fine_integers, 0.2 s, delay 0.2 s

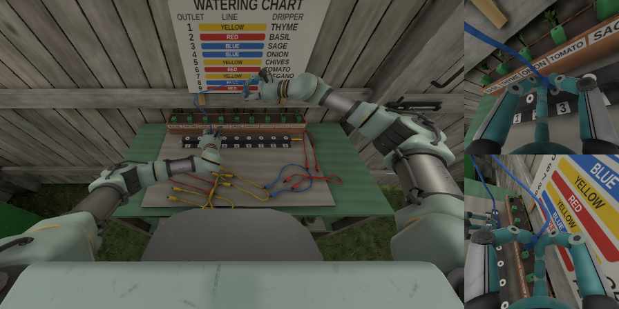R 689 -53 290, 51 80 -33, 85 -53 1, 7, tips 0 -24 131, 5 -1 132, -5 -1 131. L 648 110 84, 93 14 -33, 12 -99 -6, 5, tips 0 21 145, 5 -2 147, -5 -2 146. Base. Head 0 53. Camera 102 -1 636, 60 0 -80, 0 -100 0
68913,-5297,29000,-19137,-10625,-13672,700,0,-2440,13074,470,-101,13171,-524,-77,13150,64761,11017,8434,-24631,-1006,-17426,454,0,2098,14481,460,-178,14677,-458,-173,14645,0,0,0,-16,9207

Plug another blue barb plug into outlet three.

68913,-5302,29001,-19137,-10617,-13672,2080,0,-1085,12313,-2006,-1112,10538,1880,-1088,10617,64828,11152,7387,-24635,-1077,-17514,4649,0,-1104,12422,-3572,2086,9955,3565,2042,9995,3,13,3,-4,9202
